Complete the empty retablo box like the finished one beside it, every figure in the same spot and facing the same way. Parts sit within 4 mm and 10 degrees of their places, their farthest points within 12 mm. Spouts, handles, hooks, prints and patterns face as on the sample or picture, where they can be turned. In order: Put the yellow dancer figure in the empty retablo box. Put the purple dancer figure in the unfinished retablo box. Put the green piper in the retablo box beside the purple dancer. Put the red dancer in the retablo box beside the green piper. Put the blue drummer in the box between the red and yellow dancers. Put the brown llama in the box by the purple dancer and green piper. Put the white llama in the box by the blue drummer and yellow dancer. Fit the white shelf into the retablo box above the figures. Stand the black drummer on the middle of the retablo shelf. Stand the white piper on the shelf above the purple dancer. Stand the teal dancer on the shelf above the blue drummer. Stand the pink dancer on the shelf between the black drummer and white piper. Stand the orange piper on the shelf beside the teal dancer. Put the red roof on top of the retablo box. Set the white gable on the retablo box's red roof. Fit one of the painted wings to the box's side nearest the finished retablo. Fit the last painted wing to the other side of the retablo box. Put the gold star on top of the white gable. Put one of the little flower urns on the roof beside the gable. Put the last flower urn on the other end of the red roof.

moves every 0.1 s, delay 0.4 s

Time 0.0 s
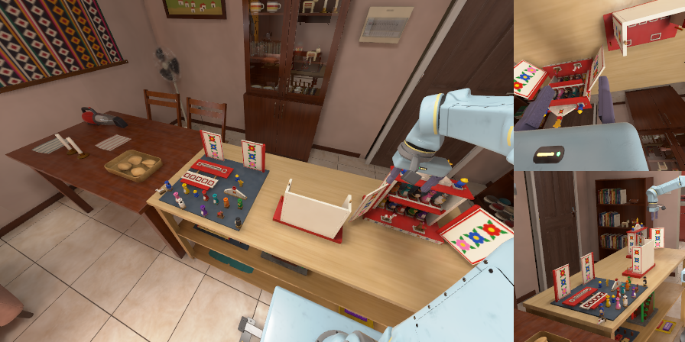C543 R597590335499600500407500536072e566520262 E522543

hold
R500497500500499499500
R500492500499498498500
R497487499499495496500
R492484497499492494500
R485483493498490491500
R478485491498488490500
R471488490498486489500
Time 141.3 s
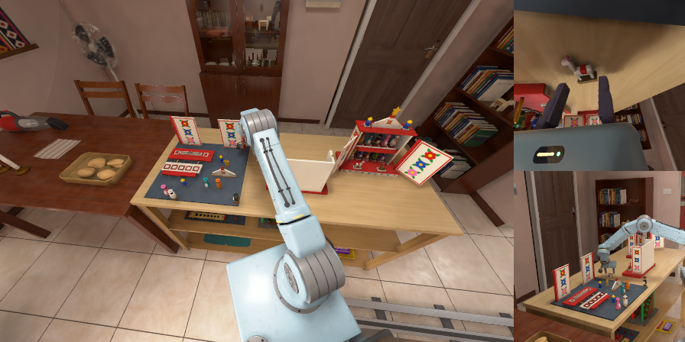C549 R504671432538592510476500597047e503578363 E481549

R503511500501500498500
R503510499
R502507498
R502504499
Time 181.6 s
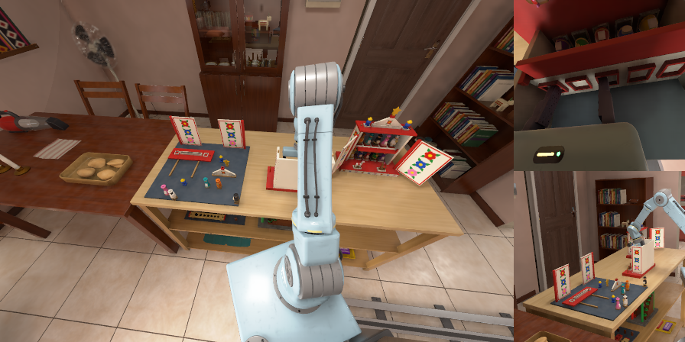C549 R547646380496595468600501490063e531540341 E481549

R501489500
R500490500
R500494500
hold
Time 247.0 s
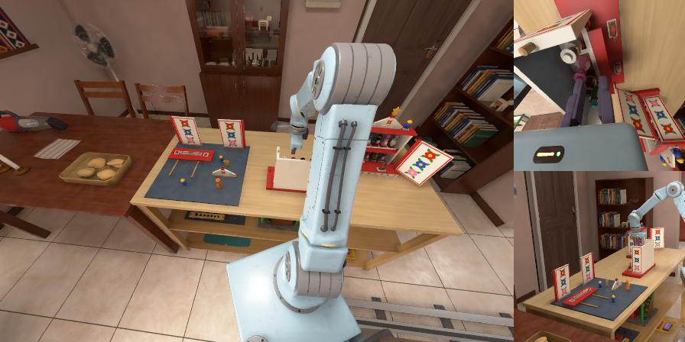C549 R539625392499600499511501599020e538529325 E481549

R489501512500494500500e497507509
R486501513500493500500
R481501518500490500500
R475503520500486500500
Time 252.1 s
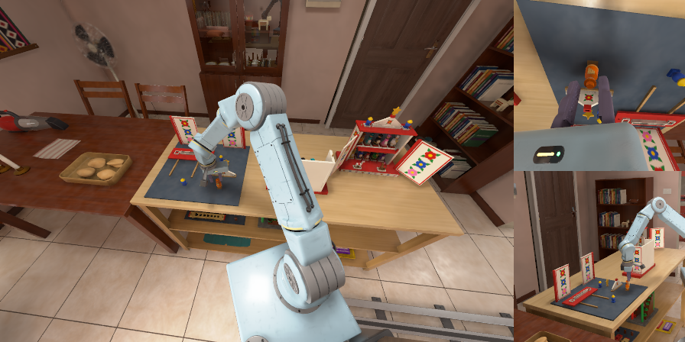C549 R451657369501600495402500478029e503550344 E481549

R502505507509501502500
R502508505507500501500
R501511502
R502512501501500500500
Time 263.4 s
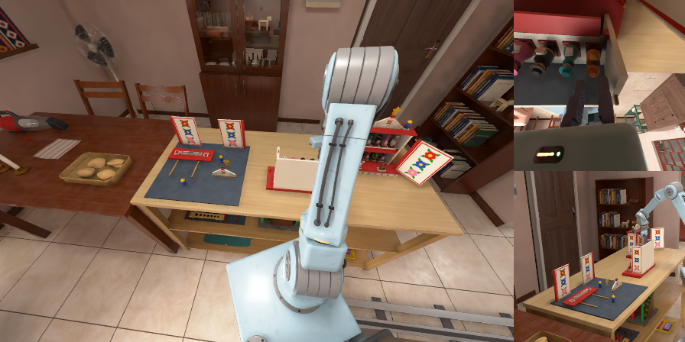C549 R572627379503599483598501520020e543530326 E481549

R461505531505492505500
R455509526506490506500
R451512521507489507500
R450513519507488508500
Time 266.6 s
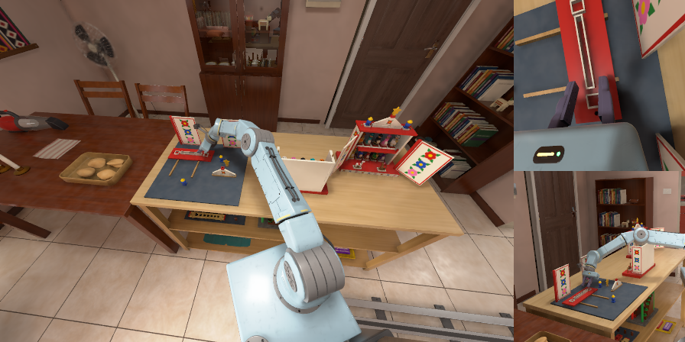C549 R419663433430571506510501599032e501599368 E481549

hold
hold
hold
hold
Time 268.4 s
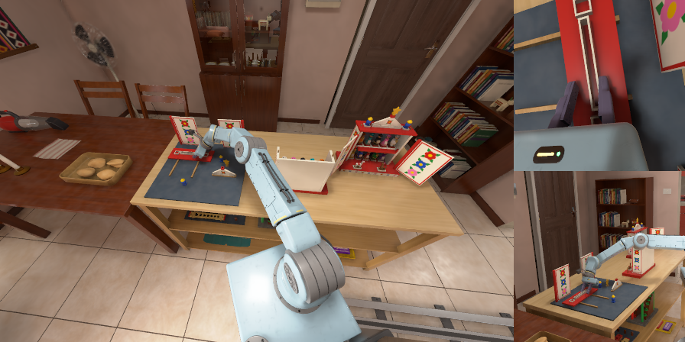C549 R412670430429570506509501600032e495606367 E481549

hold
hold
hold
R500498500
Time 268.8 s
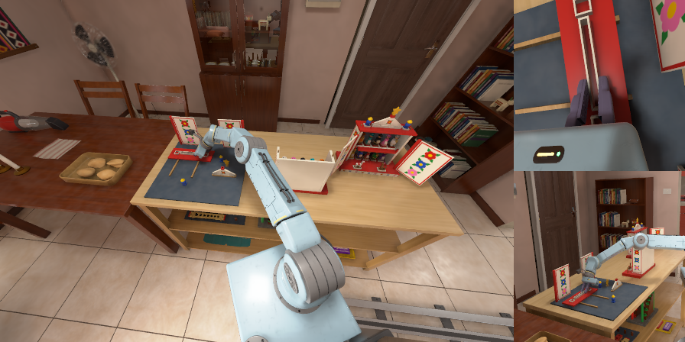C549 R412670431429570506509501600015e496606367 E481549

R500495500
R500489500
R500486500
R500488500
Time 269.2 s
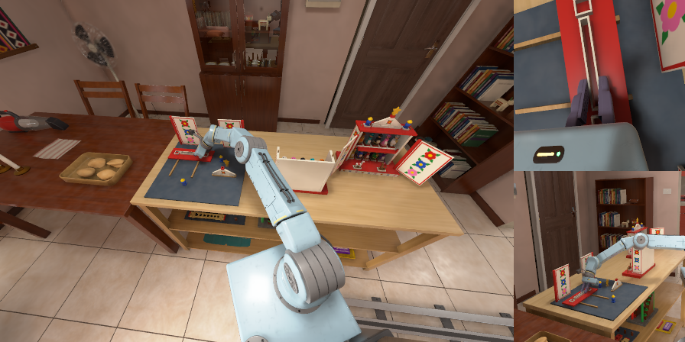C549 R412670430429570506509501600015e496606367 E481549

R500491500
hold
hold
hold
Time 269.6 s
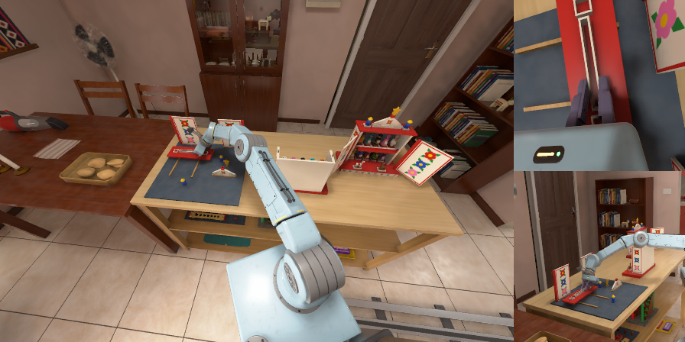C549 R412665430429570506509501600015e496603367 E481549

R502497500500498500500
R505494499500496500500
R510491497500493500500
R515487495500489500500
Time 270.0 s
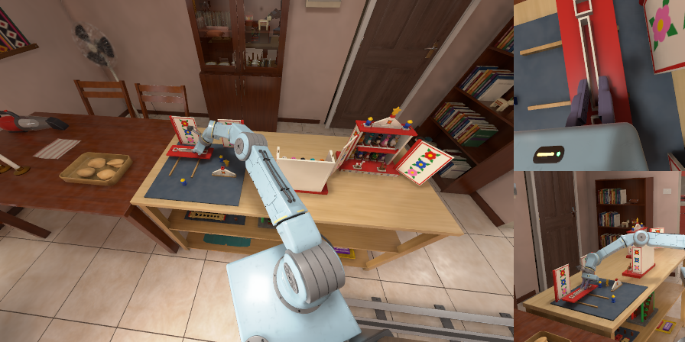C549 R412664430429570506509501600015e496601367 E481549

R521483493500486500500
R525481490500484500500
R529480487499482500500
R530480485499481500500e521489504
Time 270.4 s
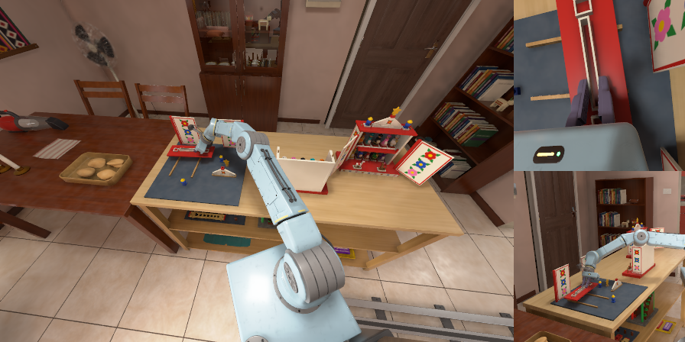C549 R415661429429571500501501600015e497600367 E481549

R531480485500482500500e522487503
R532480485500482500500
R531480484499482500500
R531480484499482500500
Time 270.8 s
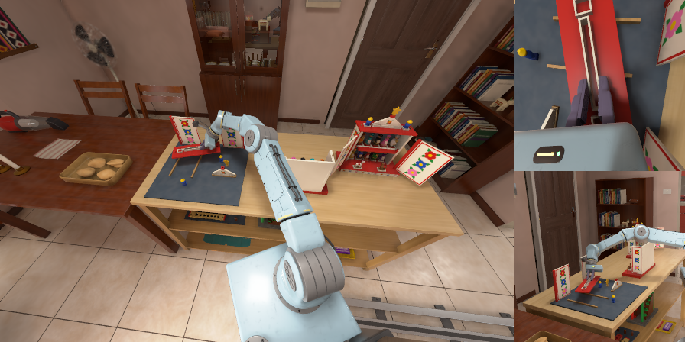C549 R426652425431571482476501597015e505595369 E481549

R531481485499482500500
R530481486500481500500
R529482486500481500500
R528482486499482500500
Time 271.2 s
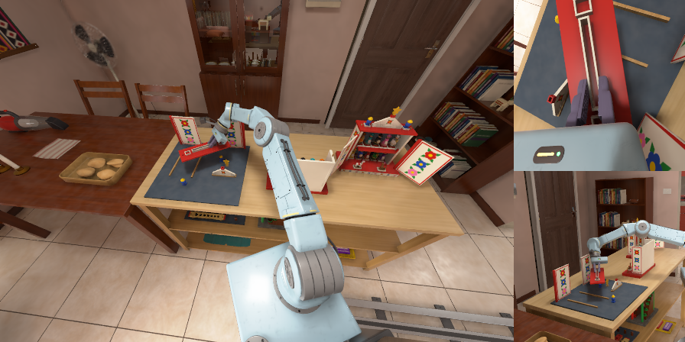C549 R440644418439570464450501587015e513589370 E481549

R528481487499482500500
R527482488500482500500
R527483487500482500500
R527483487499481500500
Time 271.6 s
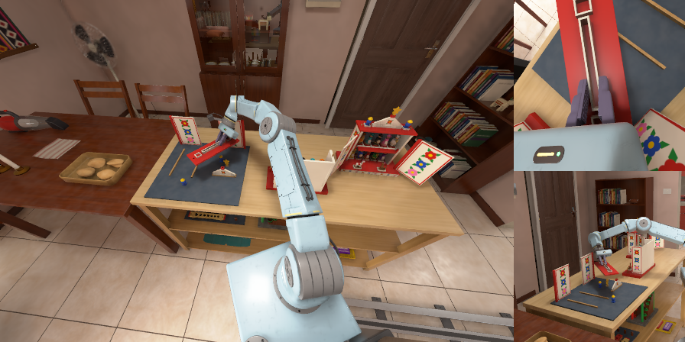C549 R453635412451570449428501570015e518584369 E481549

R527483488499481500500
R527484488500482500500
R528484488500482499500
R527485488500482499500
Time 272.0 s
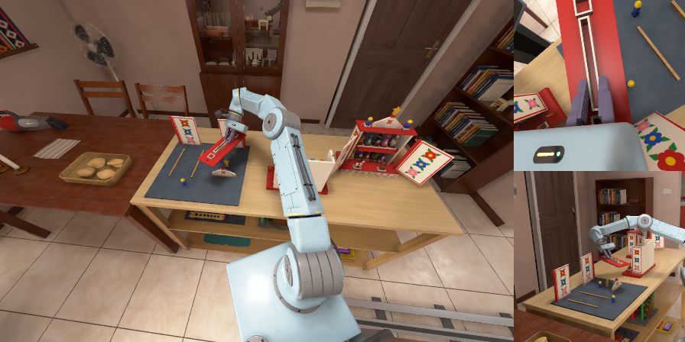C549 R465628407466570437412500548015e521580368 E481549

R527485488499481500500
R528485488499481500500
R527486489500482500500
R527487489500482500500
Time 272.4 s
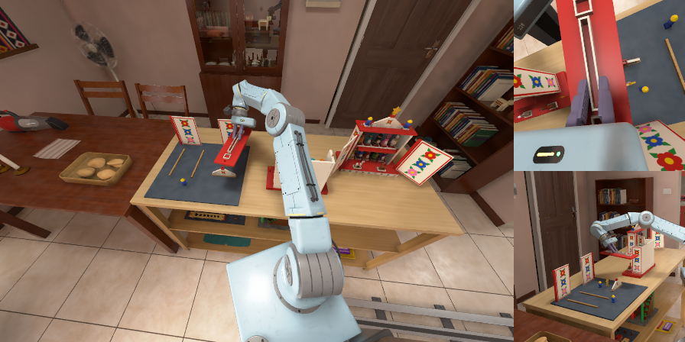C549 R477620402484570430402500522015e523575366 E481549

R528488489500481499500
R527489490500482499500
R526489490500482500500e499477485
R526490490499482500500e496477484
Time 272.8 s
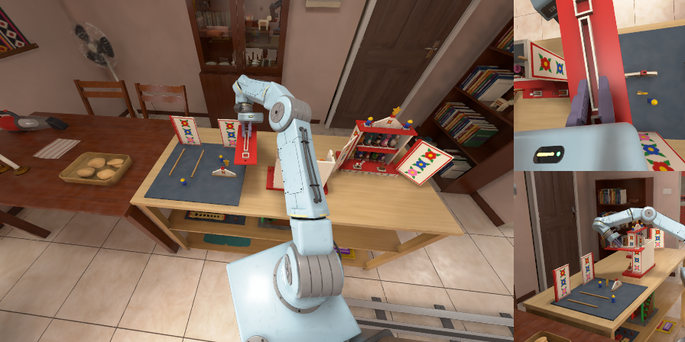C549 R489614397504570429400500495015e525568363 E481549

R525492491500482499500e497478484
R525494491500482500500
R525495491500481500500
R525497492500482500500
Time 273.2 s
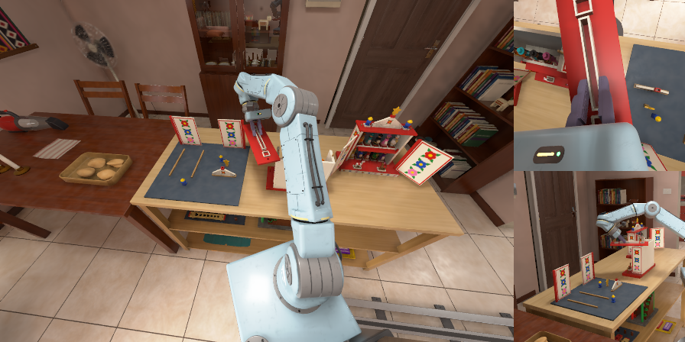C549 R501610393523570432405500468015e526559357 E481549

R523498493500482500500
R523499493500482500500
R522500492500482499500
R522501492500482499500
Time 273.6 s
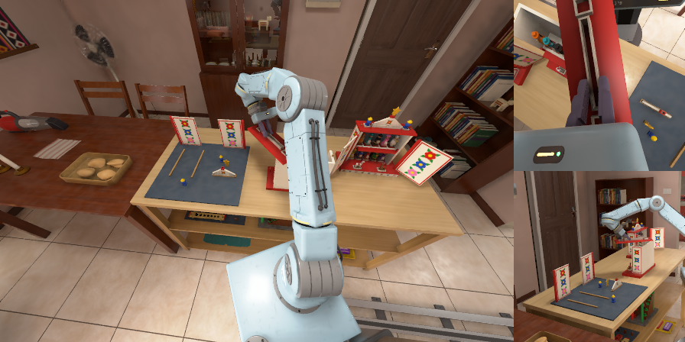C549 R512607389541570442418500442015e528550350 E481549

R521502493500483500500
R521503494500483500500e514488485
R522503494500482500500e515488484
R522503493500482500500
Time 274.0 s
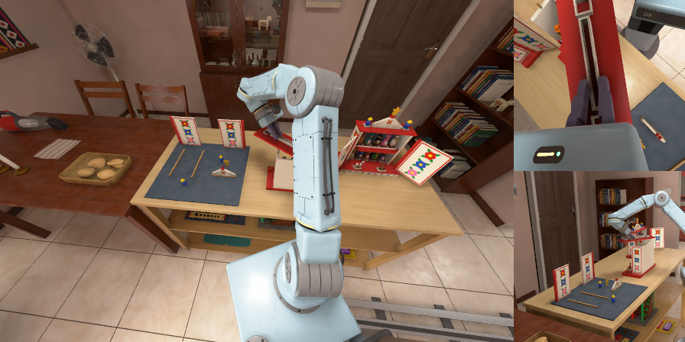C549 R522607386556570455437500422015e532543344 E481549

R521503492500482500500
R520504492500483500500
R518504492500485500500
R516504492500488500500
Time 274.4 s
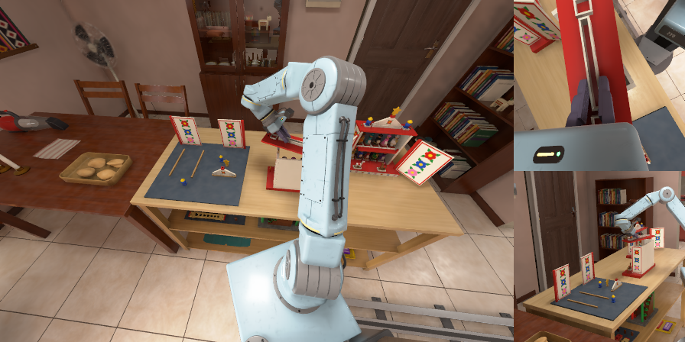C549 R532609383565570472461499408015e538537337 E481549

R511503493500492500500
R507502494500496500500
R503501497500498500500
hold
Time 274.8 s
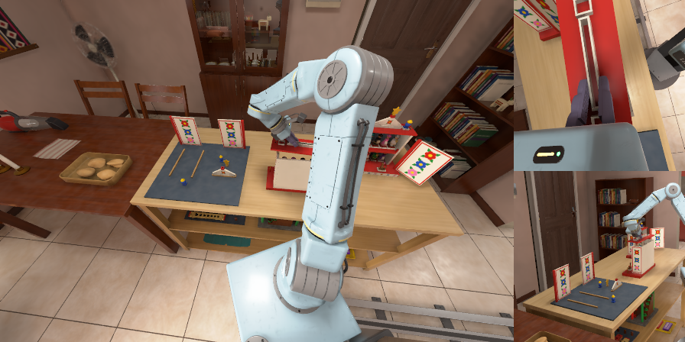C549 R541611380570570488484499401015e543532329 E481549

R500500500
hold
hold
hold
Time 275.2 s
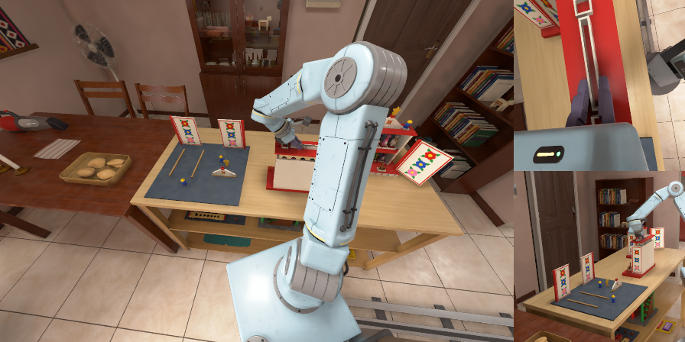C549 R544612378571570493491499400015e544529325 E481549

hold
R500502500
R500504501501499500500
R500506501
R500507500
R500508500
R500507500
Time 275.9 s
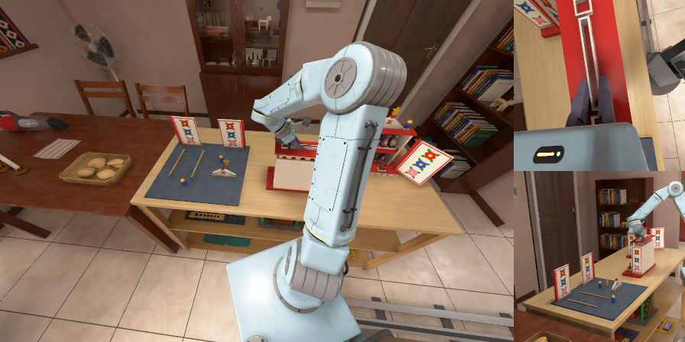C549 R544612378571571493491499400015e544529325 E481549

hold
R500502500
hold
hold
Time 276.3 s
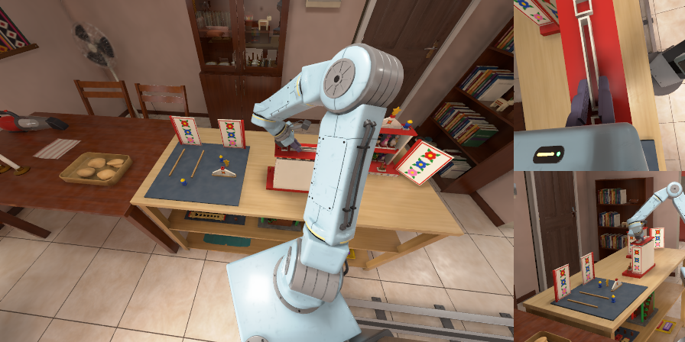C549 R544615378571570494491500400015e545530327 E481549

R500504500e504503504
R500507500
R500508500
R500508500
hold
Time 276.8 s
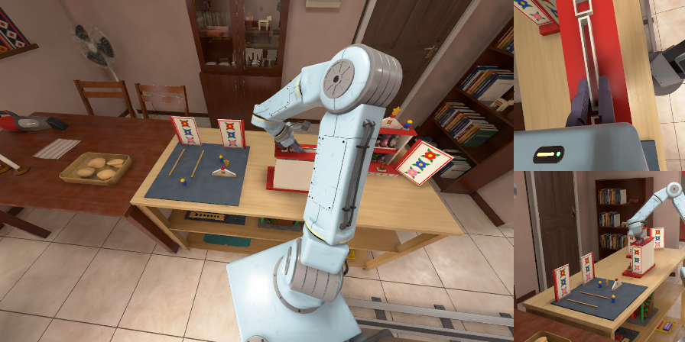C549 R544616378570571494491500400015e545531327 E481549

R500506500
hold
hold
R500507500
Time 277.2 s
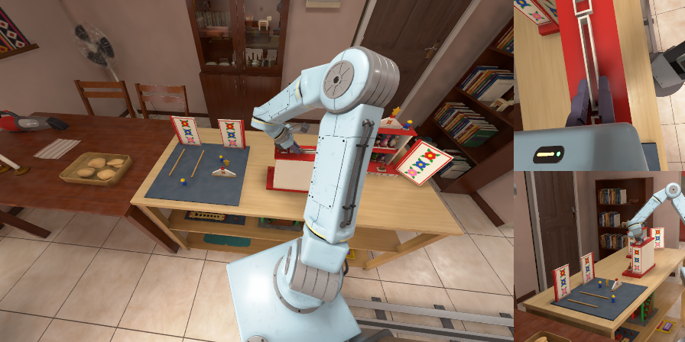C549 R543618378571570494491500400015e545532330 E481549

R500508500
R500509500
R500510500
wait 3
R500505500499500501510
R500501500499500501507
R500498499
R500495499
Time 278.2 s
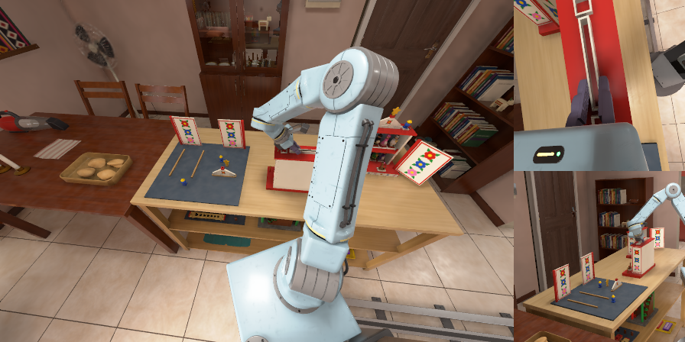C549 R543618378571570494491501400015e545532330 E481549

R500489499
R500487500
R500489500
R500492500
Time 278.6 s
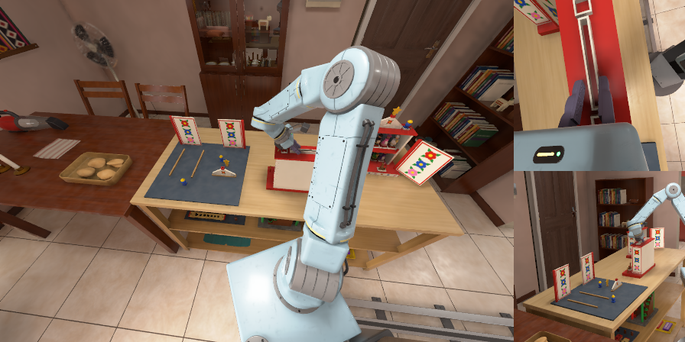C549 R544617377571570493491500400022e545532329 E481549

R500496500
hold
R500500500
hold
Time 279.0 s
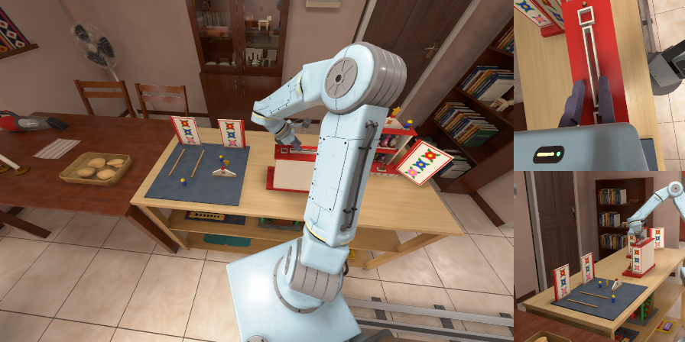C549 R543613377571570494491500400022e545530325 E481549

R499500500
R495499500500499501500
R489498501501499502500
R481497502501499504500
R475497503501499506500
R476498502500499505500e499502503
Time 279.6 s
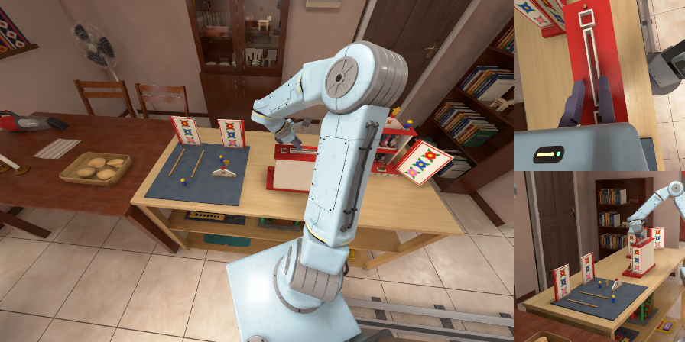C549 R543612377571570493491500400022e544529325 E481549

R480499502500499504500
R481500503501499505500
R477501502501499506500
R468504503501498507500
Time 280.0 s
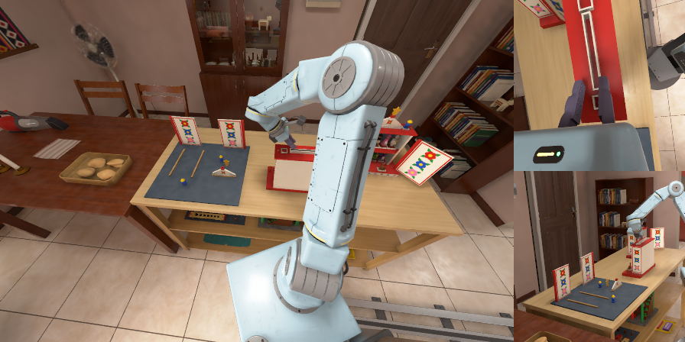C549 R536611378567575496493501400022e543529325 E481549

R463507504501498508505
R464508503501499508500
R471508503500499507500
R479508503500499506500e500507511
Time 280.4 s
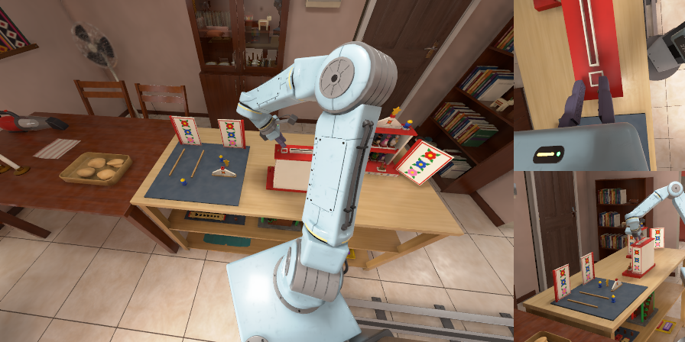C549 R526610379561579497494501400022e542530326 E481549

R483507502501500505500
R481509502501500505500
R473513502500499506500
R466517503500500508500
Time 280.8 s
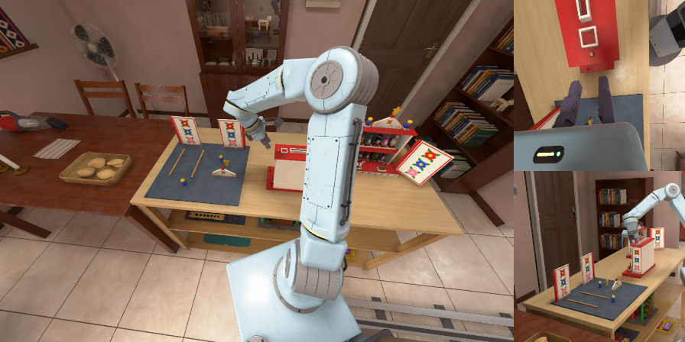C549 R511614380552586499496501400027e538533331 E481549

R463518504501500509500
R468516503501500508500e494515518
R475513502500500506500
R483510502500500504500
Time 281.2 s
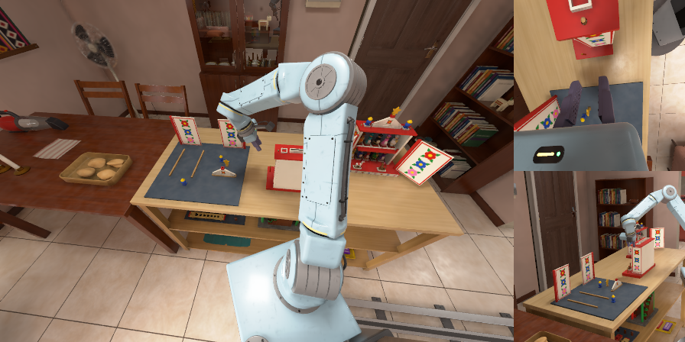C549 R502618381544590500497501400027e537536336 E481549

R484509502501500504500
R479512502501500505500
R471517502500501507500
R465520503500501508500
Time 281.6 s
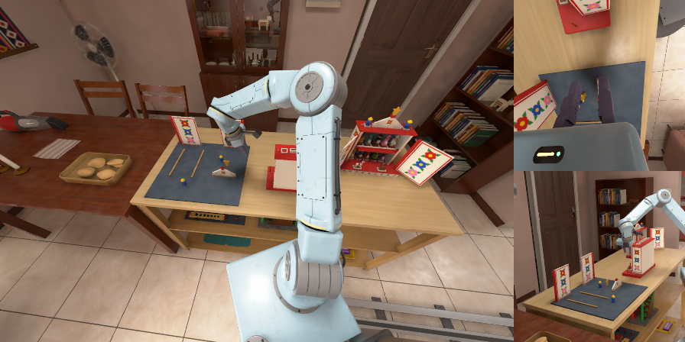C549 R488625382534594500497501400027e534542343 E481549

R464520503500501509500
R470516502500501507500e491519515
R478513503500501506500
R483510502500501505500
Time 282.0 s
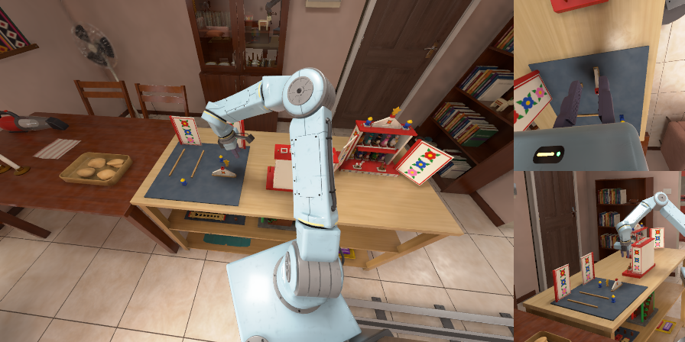C549 R478630383527596501496502400027e530547348 E481549

R484510501500501504500
R480517501500501505500
R477524502500501507500
R480529502500501508500
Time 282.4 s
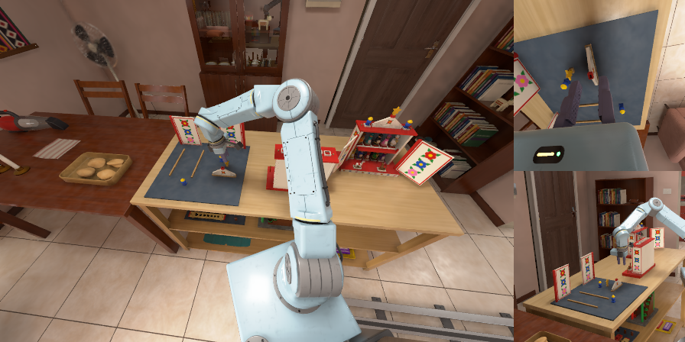C549 R465638384516599500494501400027e526555354 E481549

R486530502500502507500
R494523501500502505500
R498513500
R500506500e503506504
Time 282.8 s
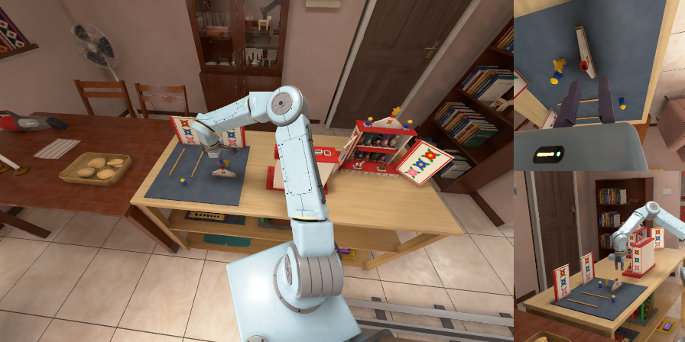C549 R456645384508600499493500400027e522561358 E481549

R500503500
hold
hold
hold
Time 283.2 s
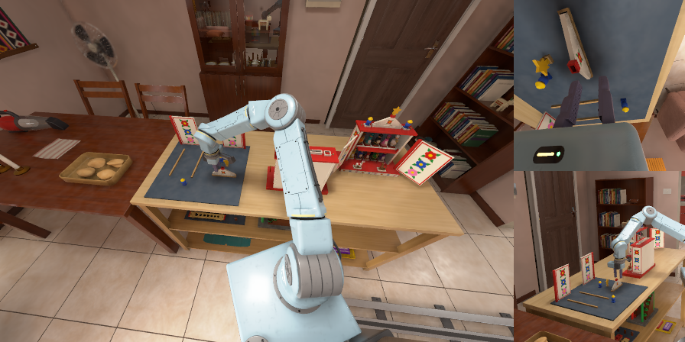C549 R452655385501600499491499400027e522567362 E481549

hold
hold
R503500504
R506501509
R509505514
